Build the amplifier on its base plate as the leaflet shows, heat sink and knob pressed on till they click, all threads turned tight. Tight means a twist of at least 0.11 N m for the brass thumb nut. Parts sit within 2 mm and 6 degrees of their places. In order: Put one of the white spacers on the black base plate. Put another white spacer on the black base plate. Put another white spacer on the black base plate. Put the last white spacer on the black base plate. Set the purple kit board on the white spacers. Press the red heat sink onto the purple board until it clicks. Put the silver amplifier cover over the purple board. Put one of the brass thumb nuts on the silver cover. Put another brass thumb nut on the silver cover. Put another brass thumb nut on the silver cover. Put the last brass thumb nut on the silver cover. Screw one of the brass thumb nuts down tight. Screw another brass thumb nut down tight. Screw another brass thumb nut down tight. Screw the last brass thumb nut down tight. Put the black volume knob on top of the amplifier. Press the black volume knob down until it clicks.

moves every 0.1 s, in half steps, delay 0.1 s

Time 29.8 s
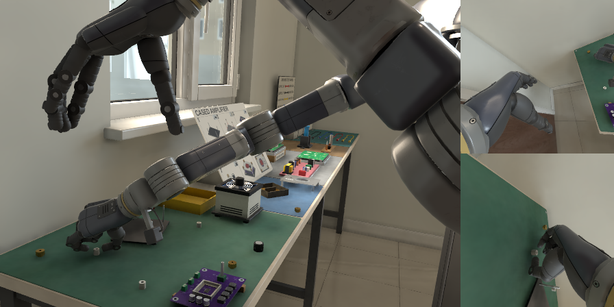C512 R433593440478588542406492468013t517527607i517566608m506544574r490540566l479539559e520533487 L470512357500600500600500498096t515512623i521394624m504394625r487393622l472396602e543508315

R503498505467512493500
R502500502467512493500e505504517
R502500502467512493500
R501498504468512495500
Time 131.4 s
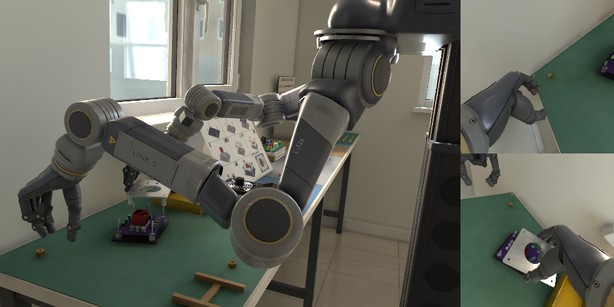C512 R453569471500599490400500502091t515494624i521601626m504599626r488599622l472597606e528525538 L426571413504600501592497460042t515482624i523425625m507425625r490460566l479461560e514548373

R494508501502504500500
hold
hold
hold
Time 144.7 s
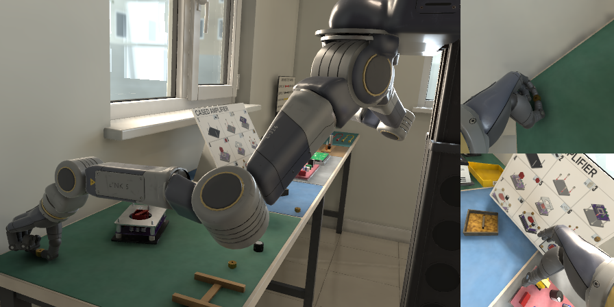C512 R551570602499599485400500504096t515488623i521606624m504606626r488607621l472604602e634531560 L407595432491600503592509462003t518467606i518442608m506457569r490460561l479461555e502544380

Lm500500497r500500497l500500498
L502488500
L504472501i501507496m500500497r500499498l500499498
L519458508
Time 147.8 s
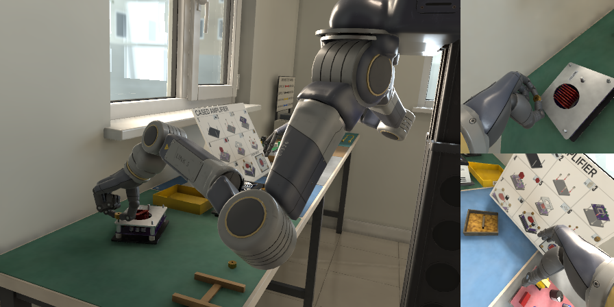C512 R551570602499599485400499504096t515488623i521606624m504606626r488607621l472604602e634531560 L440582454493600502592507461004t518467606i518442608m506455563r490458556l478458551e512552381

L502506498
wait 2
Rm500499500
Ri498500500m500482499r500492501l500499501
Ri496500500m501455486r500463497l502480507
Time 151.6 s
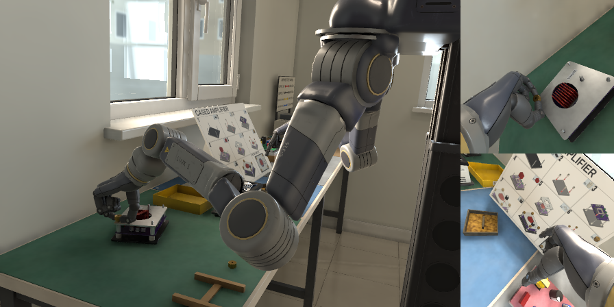C512 R551569602499599485400499504064t515493624i515600625m506544574r490540566l479539560e604556552 L440583454493600501592507461004t518467606i518441608m506455563r490457556l478458551e512552381

R497464526504510503500t500512498i500485493 Lt500502500i500499500r500501500
R493462543505516503500t500509493i501487484 L500498498t500503500i499497500
R492468558506522501500t500511485i501489487 L503482495t500504500i500496499e491492492
R492476568506526501500t500510485i501490492 L507464487502504500500t499507500i499492499m500501503r500501502l500501502e491486482
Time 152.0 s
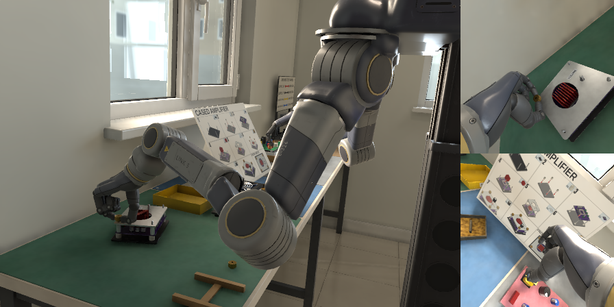C512 R550562610496599488401498513038t516508620i516579612m506544574r490540566l479539560e604553556 L440583454494600501592506461008t518469606i518439608m506455563r490458556l478458551e512552381

R491484574507526504500t501510489i501491498 L517460459502512500500t499504500i499494500m500500506r500501503l500501503
R491492574509526504500t501511496i501495500 L527464428500522500500t500501500m500500506r500501507l501502506
R491500572510528502500t501508499i500496500 L535474409500528500500m500500506l500501504
R491510572510528500500t500501499i500498499r500500499l500501499 L536484403500530500500m500501505r500500504l500500502
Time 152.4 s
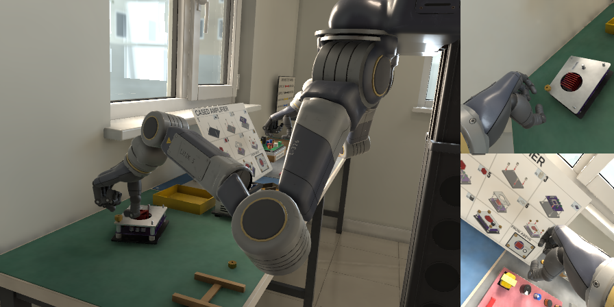C512 R547560629492600495407495536018t517524607i517569608m506544574r490540566l479539560e601547563 L446574441493600502585507448015t517474606i517432608m506455570r490460563l478460556e520549369

R489522571510526500500t500498500i500499500r500500499 L536488403500530498500m500501504r500500502l500500502
R490534569508526500500t500501500r501500500 L538490404500530498500r500500502e569470445
R491546562508524500500t501504500r500500501 L536490403500530498500r500500502
R493558552508520500500t500501499i500497499r499500500 L536490403500530500500l501500501
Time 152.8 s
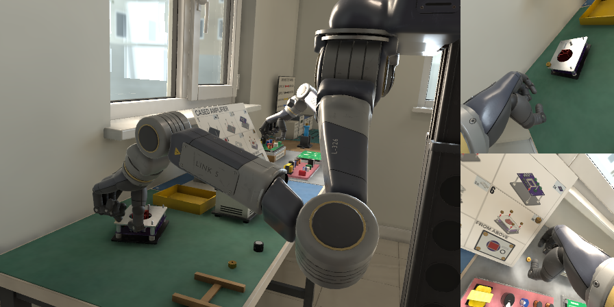C512 R544567645492600502415492553016t517525607i517568608m506544574r490540566l479540559e598545566 L454572420494600504571507430014t517474606i517432608m506456574r490460565l478460558e536544358

R496568540506516501500t500502500i500499500r499500500l500500501 L536490403500530500500l501500501
R496572528504512501500t500502499i500498499l500499500 L535490411500528498500
R498570518t501504499i501496498m500500497r500500497l500500498 L527492428498522498500l500501501e523512507
R498562508504504499500t500500501i500501500m500500501r501500500l501500500 L519496449498516500500e508538530
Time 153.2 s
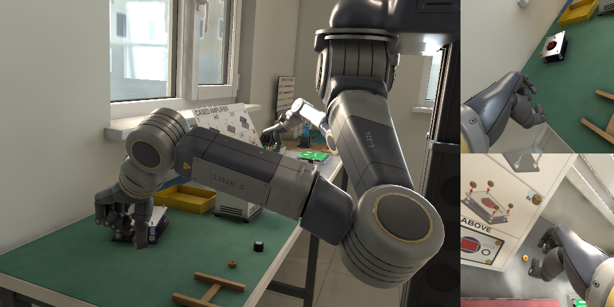C512 R543582652492600505420491560012t517527605i518566607m506544573r490540565l478539559e594547565 L462570401495600505556507417014t517474606i517432608m506456574r490460566l479461559e547542355

R500546502t500499501m500500501 L510500473500510498500e499528522
R502528498r500500502l500500501
R502512498
hold
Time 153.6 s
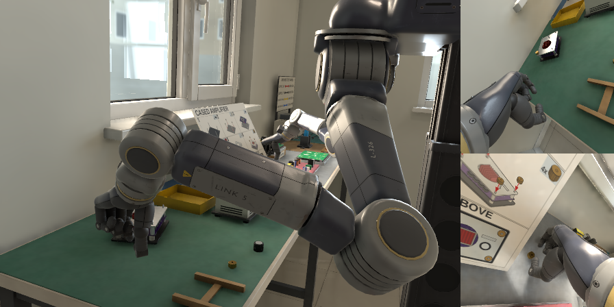C512 R543589652493600506421490560014t517527606i517568608m506544574r490540566l479539559e594548563 L463570398496600505552507415014t517473606i517432608m506456574r490460566l479461560e547546358

hold
hold
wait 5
R501508496
R499518496498500502500
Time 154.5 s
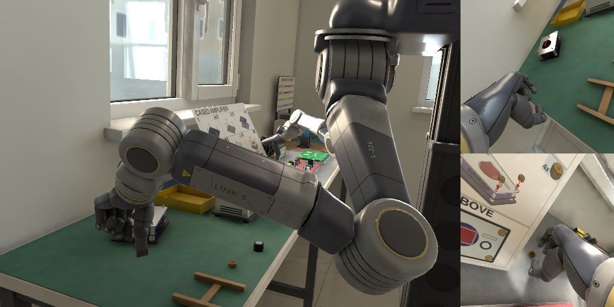C512 R543590652493600506421490560014t517527606i517568608m506544574r490540566l478539559e594549563 L463570398496600505552506415014t517473606i517432608m506456574r490460566l479461560e546546358

R499524496
R500522498
hold
R500502498
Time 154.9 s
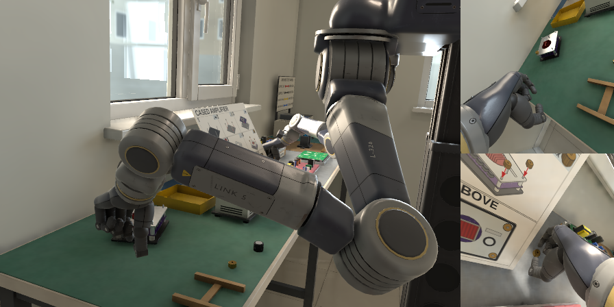C512 R543595652492600505421491561014t517527606i517568608m506544574r490540566l478539559e593549563 L463570398496600505552506415014t517473606i517432608m506456574r490460566l479461560e546546358

hold
hold
Rt500505500i500495500
hold
Ri501495500
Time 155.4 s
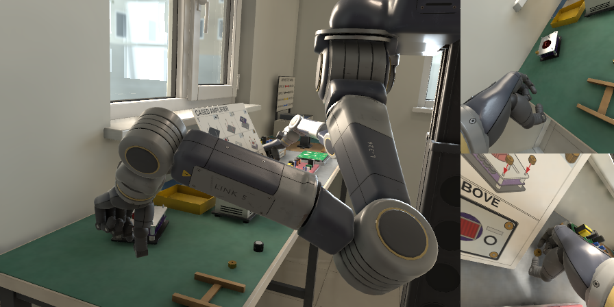C512 R543595652492600505421491561009t517530606i518564608m506543574r490540566l478539559e593549562 L463570398496600505552506415014t517473606i517432608m506456574r490460566l479461560e546546358

R502498500i501495500
Ri501495500
Rt500502500i500495500
Rt501499500i500499500
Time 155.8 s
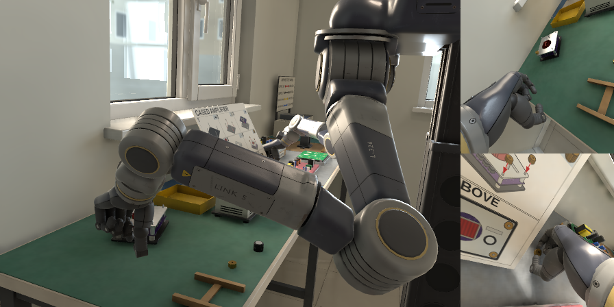C512 R543595652492600505421490561005t517531606i518560608m506543574r490540566l478539559e593549563 L463570398496600505552506415014t517473606i517432608m506456574r490460566l479461560e546546358

Rt501501499i500498499m500500499r500500499
Rt501504498i501496497m500500497r500500497l501500497
Rt501506498i501495497
Rt500504498m500500497r500500497
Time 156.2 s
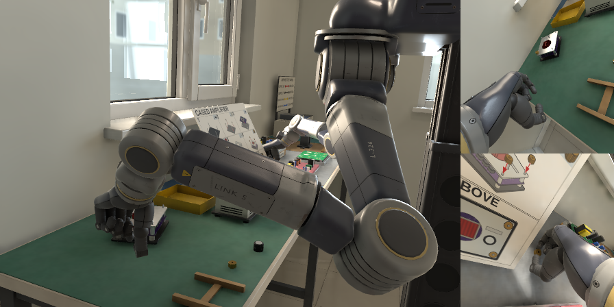C512 R543595652492600505421490561004t518533606i519559607m506544572r490540564l479539557e593549563 L463570398496600505552506415014t517473606i517432608m506456574r490460566l479461560e546546358

Rt500506498i501494498m500500497r500500497l501500498
Rm500500497r500500497l501501498
Rm500500497r500500497l500500498
Rm500500497r500500497l500500498
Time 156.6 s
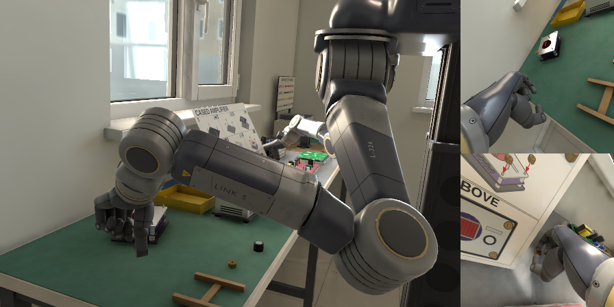C512 R543595652492600505421490561003t517533606i519559608m506544568r490540561l479540555e593549563 L463570398496600505552506415014t517473606i517432608m506456574r490460566l479461560e546546358

R500488498
R500466498m500500497r500501498l500501498
R503438496
R504414493500498500500
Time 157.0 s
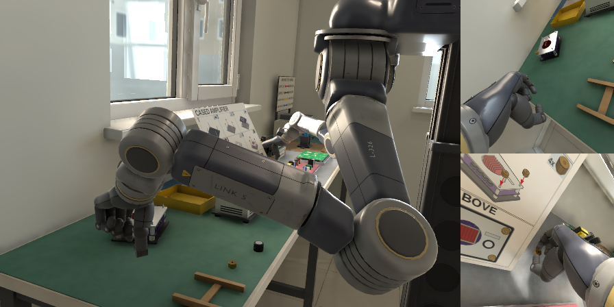C512 R543587652492600505421490561003t517533606i519559608m506544564r490540558l479541552e594549563 L463570398496600505552506415014t517473606i517432608m506456574r490460566l479461560e546546358

R503402484500496500500m500501499r500501499l500501499e516486513
R501398474500494500500e518484512
R498402459500492500500
R496410442498488500500m500501499r499501499 L502500498
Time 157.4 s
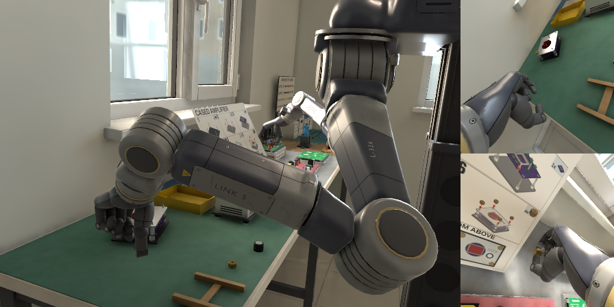C512 R543566646492599506419490557003t517533606i519559608m506545563r490541557l478541551e597546565 L463570398496600505552506415014t517473606i517432608m506456574r490460566l479461560e546546358

R489424426498484500500
R481440414500482500500
R472458406498482500500r500502499
R465470403498482500500
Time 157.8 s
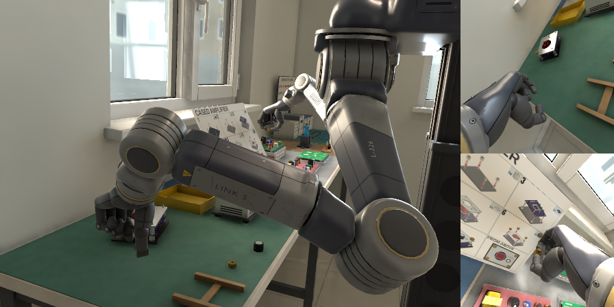C512 R539552628492600505412490547004t517533606i519559608m506545562r490542556l478542551e598549562 L463570398496600505552506415014t517473606i517432608m506456574r490460566l479461560e547546358

R459480402498482500500e496520481
R455486403498482502500e493518482
R450490404498482502500
R448494406498482500500
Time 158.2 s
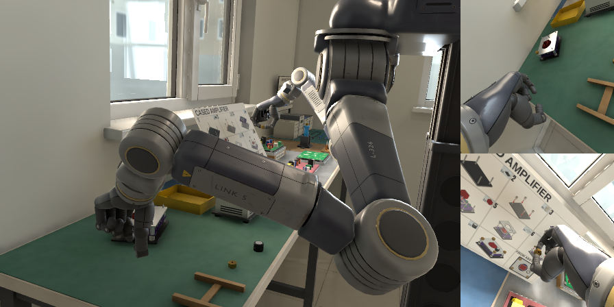C512 R529548606491600503407490534004t517533606i519559608m506545562r490543556l478542551e596553558 L463570398496600505552506415014t517473606i517432608m506456574r490460566l479461560e546546358

R446496407500484500500
R446498407500484500500
R443498409498484500500
R443500411498484502500e477506491
